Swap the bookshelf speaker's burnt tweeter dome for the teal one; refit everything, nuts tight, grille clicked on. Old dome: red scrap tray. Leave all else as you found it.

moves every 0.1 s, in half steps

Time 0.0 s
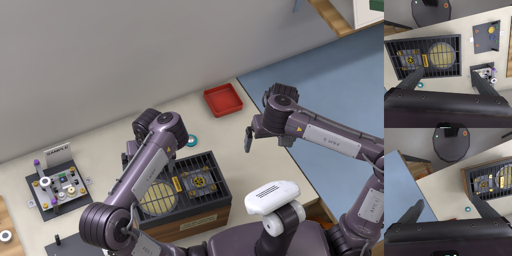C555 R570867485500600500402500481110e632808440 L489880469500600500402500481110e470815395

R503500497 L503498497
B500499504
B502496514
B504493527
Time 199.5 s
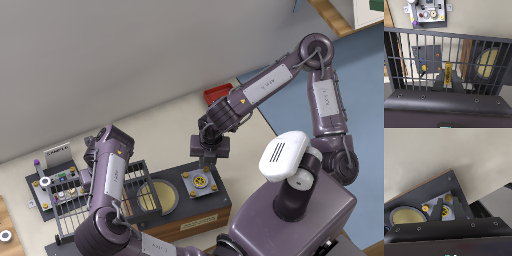C555 R532910494500600500600500498021e595813524 L459897459500600500594500534014e470807387

R504520499
R503522500
R503516500
hold
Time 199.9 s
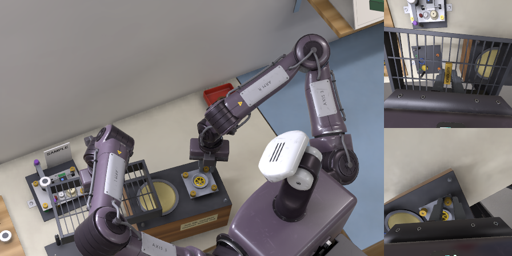C555 R532914494500600500600500498021e593815525 L459898459500600500594500534014e470807387

hold
R503498497501500501479
hold
R503500500500500500500
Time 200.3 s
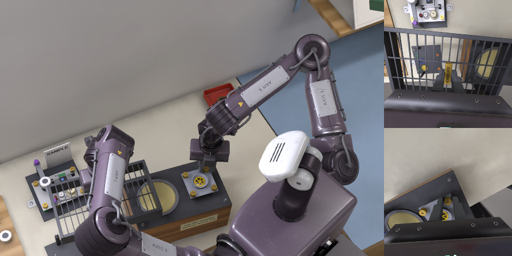C555 R532914494500600500600500498016e593815525 L459897459500600500594500534014e470807386

hold
hold
hold
R503500500500508500500
R503500500500546500500e496504501
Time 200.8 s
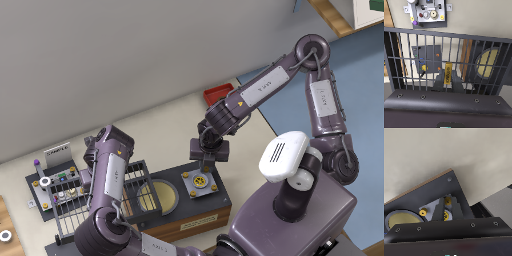C555 R532914494500600500600500498014e593815525 L459897459500600500594500534014e470807387

R503500500500588500500
R504500499500608500500
R504500499500604500500e498518510
R503500500500566500500
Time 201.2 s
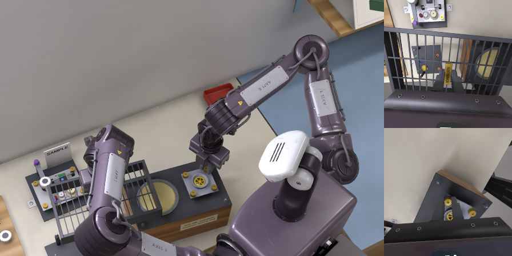C555 R532914494500600500574500433015e593818526 L459898459500600500594500534014e470807387

R504500499500526500500
hold
R501500499
R501500499500504500510
R501500499500504500506
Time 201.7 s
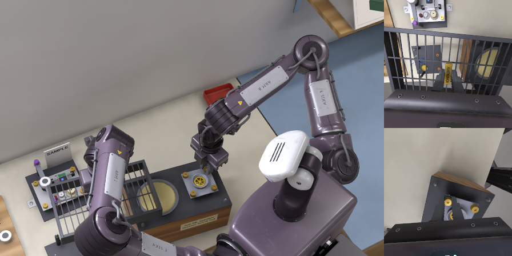C555 R532914494500600500567500426015e593818527 L459897459500600500594500534014e470807387

hold
hold
hold
hold
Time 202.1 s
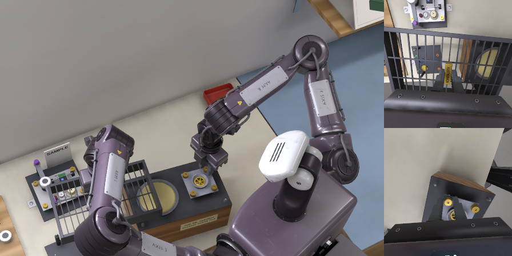C555 R532914494500600500566500425021e593818527 L459898459500600500594500534014e470807387

R504496499
R504486499
R504474499
R514454498
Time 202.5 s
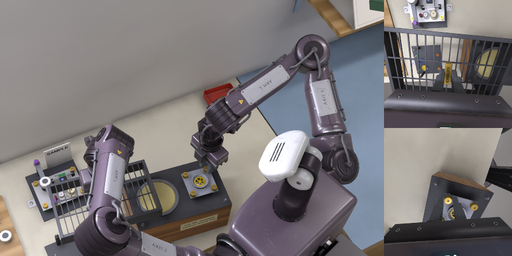C555 R532912494500600500566500425021e594817526 L459897459500600500594500534014e470807387

R526438499e538462485
R548438497e561454481
R572446497e577472490 L507494499
R580458496e581486495 L517494504
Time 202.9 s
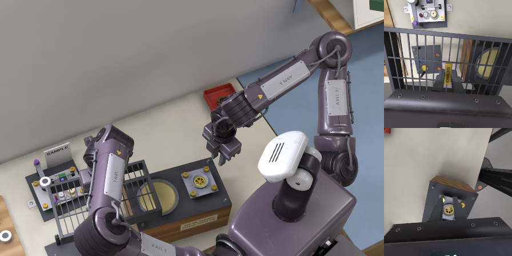C555 R541899494500600500566500425021e608810524 L459897459500600500594500534014e470807386

R572466497e574484487 L529496509
R552478499e553490487 L550498517
R531486499 L571496525
R514494498 L583496530
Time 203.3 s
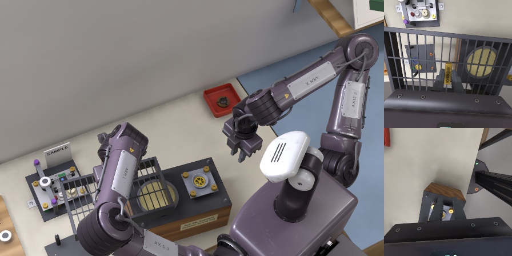C555 R553893494500600500566500425021e621808521 L470897463500600500594500534014e471807390

L590496532
L593498532e516492548
L595496531e521490551
R503498497 L595496531e521494554
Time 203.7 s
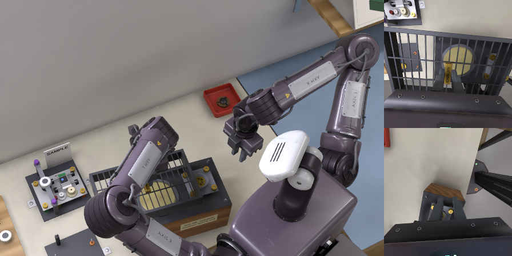C555 R553893494500600500566500425021e622808521 L490897471500600500594500535014e474805400

L593496529e522496555
L583498528e524498551
L568500522e523502547
L540508512e512506532
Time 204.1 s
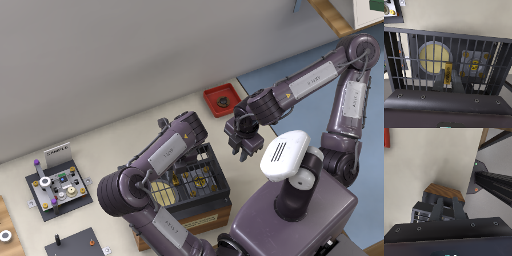C555 R554893494500600500566500425021e622808521 L509898477500600500594500534014e479804411

L517514504e503508519
L504510499e500506508
Le500502503
L500496494
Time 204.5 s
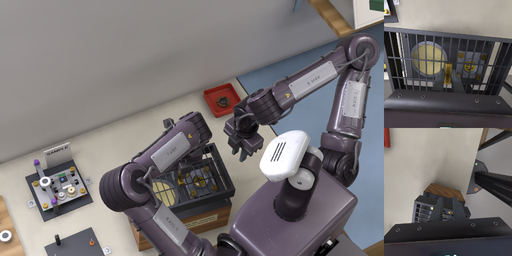C555 R554893494500600500566500425021e622808521 L511900478500600500594500534014e480806413

hold
hold
hold
L497496497
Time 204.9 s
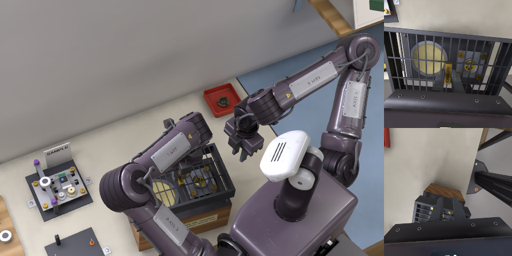C555 R554893494500600500566500425021e622808521 L511900478500600500594500534014e480805413

R499498496 L496498496
L498496494
hold
L500496497
R502498496
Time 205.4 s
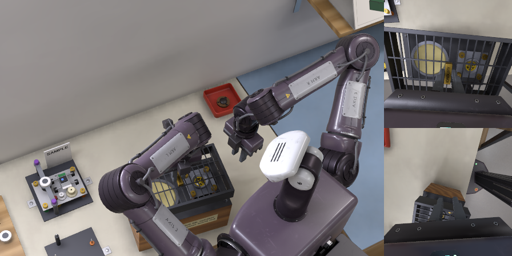C555 R553893494500600500566500425021e622808521 L510900478500600500594500534014e479805413

L500500497
L502510496
L502520496
L500524497
